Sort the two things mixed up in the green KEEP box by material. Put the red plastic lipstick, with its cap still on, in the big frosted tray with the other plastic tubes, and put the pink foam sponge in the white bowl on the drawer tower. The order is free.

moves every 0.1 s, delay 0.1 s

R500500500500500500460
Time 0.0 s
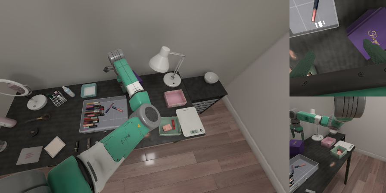C561 R465657362500600500484500599110e501605283

R505500497500498500460
R514500492500494500460
R527500485500488500460
R538500480500483500465
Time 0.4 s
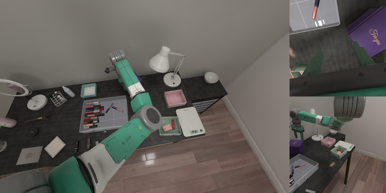C561 R468657360500600500479500598055e502605282

R546500476500480500500
R549500474500478500500e530496467
R550500473499478500500e529493467
R550500473499478500500e527492467
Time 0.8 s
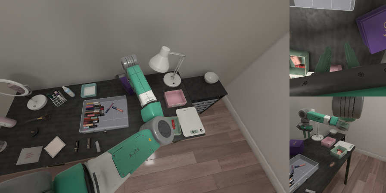C561 R487657350500600500451500587030e515604268

R550500473499478500500e524493466
R550500473500477500500e523492466
R550500473500477500500e521490467
R550501473500478500500e519489468
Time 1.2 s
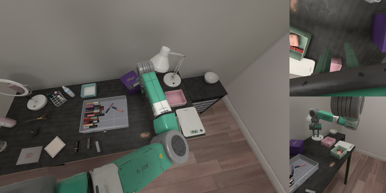C561 R506657340500600500427499569030e524601255

R551500473500478500500
R550500473500478500500
R550499473499478499500
R549500473499478499500
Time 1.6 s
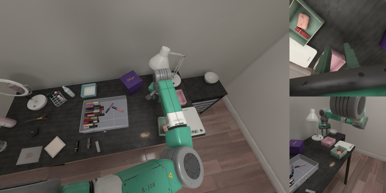C561 R525657329500600500411500545030e529597243

R550500474500477500500e511486475
R550500473500477500500e510486476
R549499474500478500500e509485479
R547500475500479500500e507487481
